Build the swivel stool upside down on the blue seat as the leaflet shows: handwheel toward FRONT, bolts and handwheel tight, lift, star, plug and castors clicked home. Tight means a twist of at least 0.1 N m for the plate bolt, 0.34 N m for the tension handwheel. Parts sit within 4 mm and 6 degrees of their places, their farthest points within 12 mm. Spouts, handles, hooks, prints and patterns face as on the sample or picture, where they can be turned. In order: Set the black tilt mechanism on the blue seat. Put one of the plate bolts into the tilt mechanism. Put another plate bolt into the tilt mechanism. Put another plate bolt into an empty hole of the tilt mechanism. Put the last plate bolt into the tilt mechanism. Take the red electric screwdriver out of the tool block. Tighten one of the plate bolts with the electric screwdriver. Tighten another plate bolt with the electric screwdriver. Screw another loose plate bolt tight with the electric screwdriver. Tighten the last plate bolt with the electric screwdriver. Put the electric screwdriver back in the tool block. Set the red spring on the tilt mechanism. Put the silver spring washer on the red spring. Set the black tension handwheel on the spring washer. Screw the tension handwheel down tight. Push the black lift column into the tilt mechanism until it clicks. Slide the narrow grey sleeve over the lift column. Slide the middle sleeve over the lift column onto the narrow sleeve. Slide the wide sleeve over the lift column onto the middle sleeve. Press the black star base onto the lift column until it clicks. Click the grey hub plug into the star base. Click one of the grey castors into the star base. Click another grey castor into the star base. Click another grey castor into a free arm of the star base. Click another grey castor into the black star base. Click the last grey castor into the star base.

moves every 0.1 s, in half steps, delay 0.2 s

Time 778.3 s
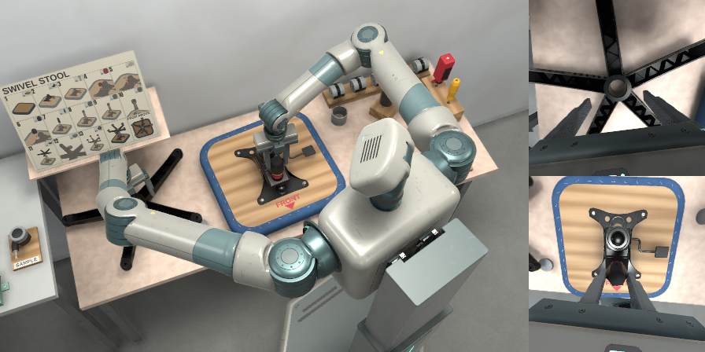C560 R496901485500600500600500508047e567813527 L376926465500600500582500558122e405816396

R502500498500634500500e502518498
R502500498500634500500
R502500498500634500500
R502500498500632500500
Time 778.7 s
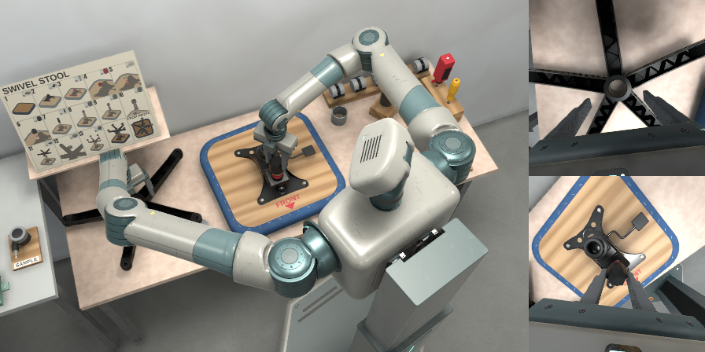C560 R496901485500600500575500434047e568817527 L376926465500600500582500558122e405816396

R502500498500632500500
R502500498500634500500
R502500498500634500500e503524496
R502500498500634500500
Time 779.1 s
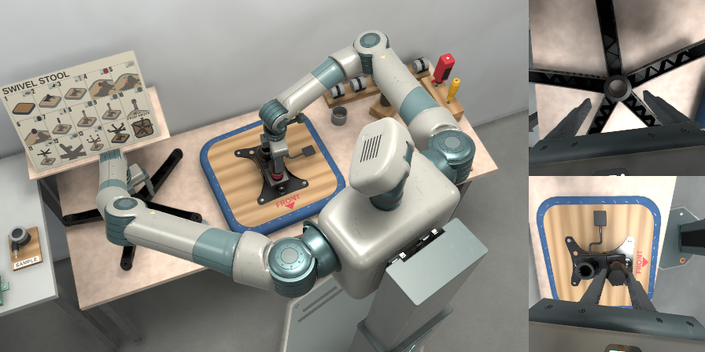C560 R496901485500600500505500400047e569821527 L376926465500600500582500558122e405816396

R502500498500634500500
R502500498500634500500
R502500498500632500500
R502500498500632500500e503528494
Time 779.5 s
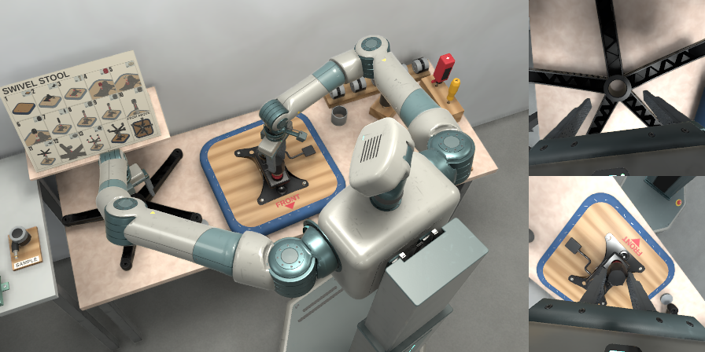C560 R496901485500600500432500427047e570825527 L376926465500600500582500558122e405816396

R502500498500634500500
R502500498500634500500
R502500498500634500500
R502500498500632500500e503530492
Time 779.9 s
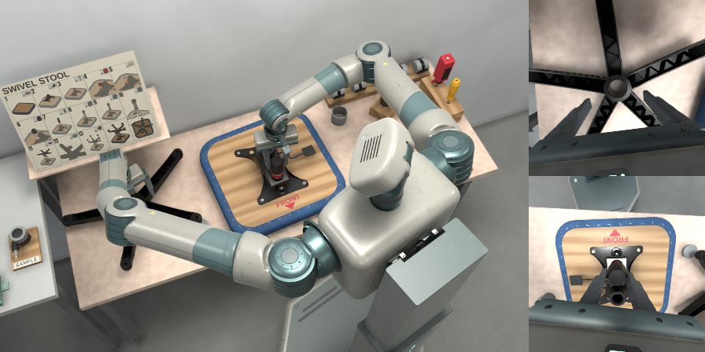C560 R496901485500600500400500498047e571830526 L376926465500600500582500558122e405816396

R502500498500606500500
R502500498500562500500
hold
hold
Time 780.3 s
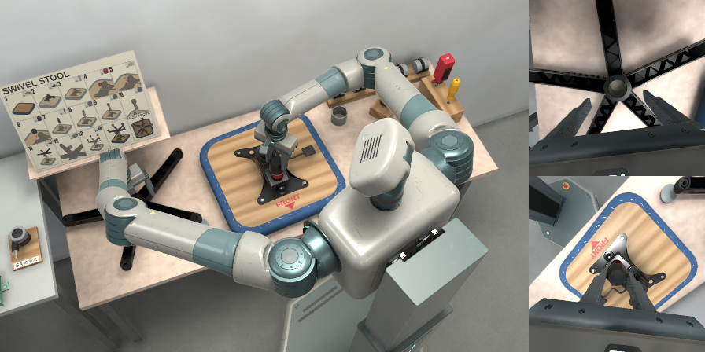C560 R496901485500600500423500564047e571835525 L376926465500600500582500558122e405816396

hold
R502500498500500500513
hold
hold
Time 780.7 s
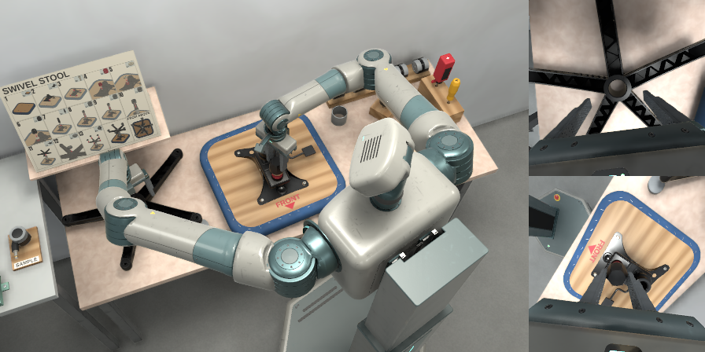C560 R496901485500600500427500568047e571835525 L376926465500600500582500558122e405816396

R502498500500472500500
R502498500500430500500
R502496500500392502500
R502498498500374502500
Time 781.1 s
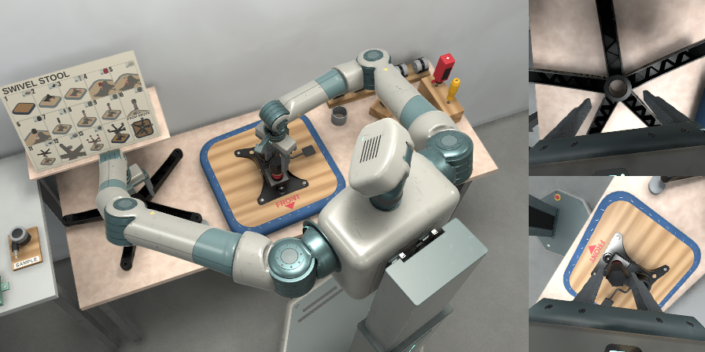C560 R496901485500600500421500562060e571834525 L376926465500600500582500558122e405816396

R504498499500368500500e495466507
R504498499500368500500
R502498500500368500500
R502498500500368500500
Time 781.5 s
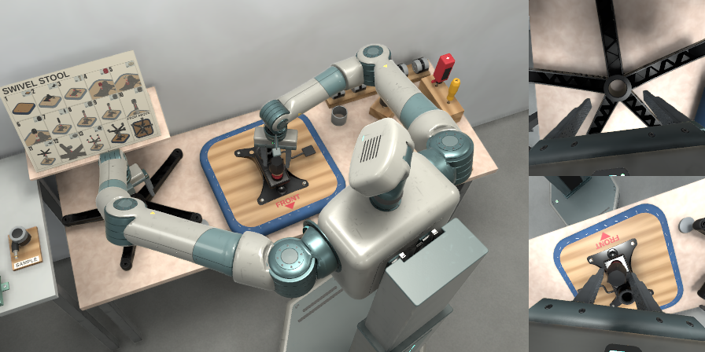C560 R496901485500600500400500493060e570829526 L376926465500600500582500558122e405816396

R502498498500366500500
R502496498500366500500
R504498499500366500500e492474503
R502498500498368500500
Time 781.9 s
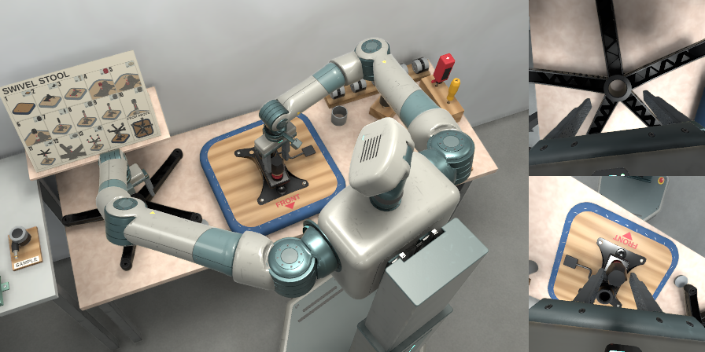C560 R496901485500600500436500423060e569824527 L376926465500600500582500558122e405816396

R504498501498368500500
R502498500498368500500
R502498498500366502500e492474501
R502498498500366502500
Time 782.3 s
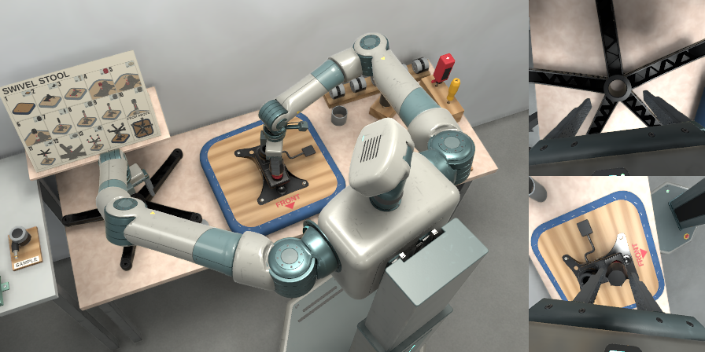C560 R496901485501600500510499400060e568820527 L376926465500600500582500558122e405816396

R502498498500366500500
R504498501500368500500
R504498501500368500500
R502498500500368500500
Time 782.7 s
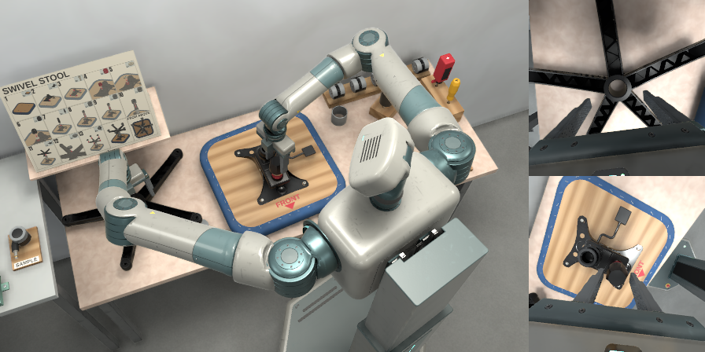C560 R496901485501600500579500438060e567816527 L376926465500600500582500558122e405816396

R502498500500368500500
R502498498500366500500e492482499
R502498498500366500500
R502498500500366500500
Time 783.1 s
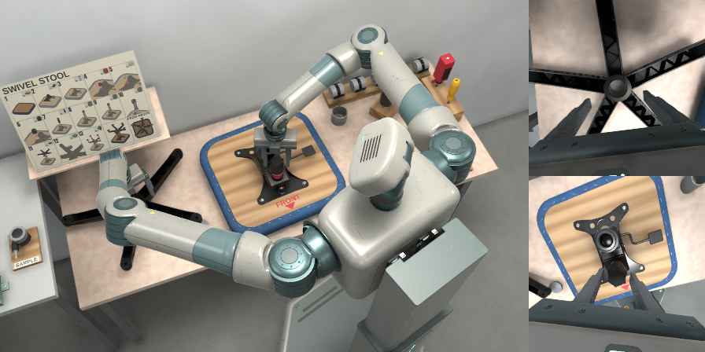C560 R496901485500600500597500522060e566813527 L376926465500600500582500558122e405816396

R504498501500368500500
R502498500500368500500e494482499
R504498499500368500500
R502498498500368500500
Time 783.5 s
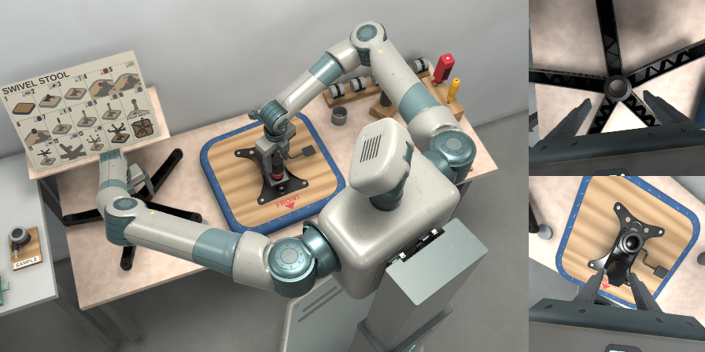C560 R496901485500600501552500586060e566809527 L376926465500600500582500558122e405816396

R502498498500394500500
R502498500500438500500
hold
R502498500500494500460
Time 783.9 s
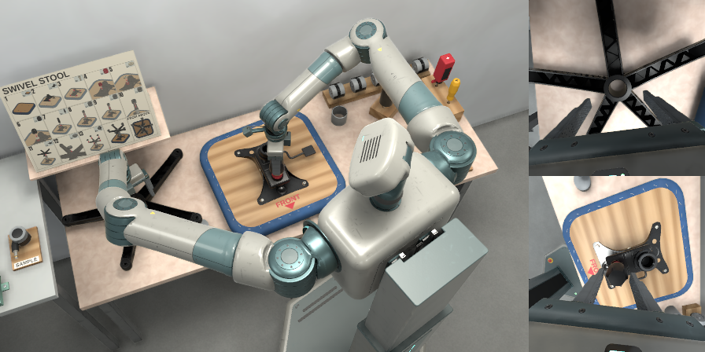C560 R496901485500600500490500599060e565807527 L376926465500600500582500558122e405816396

R502498498500498500460
R502498498500500500460
R502498498500500500490
R502498498500500500490
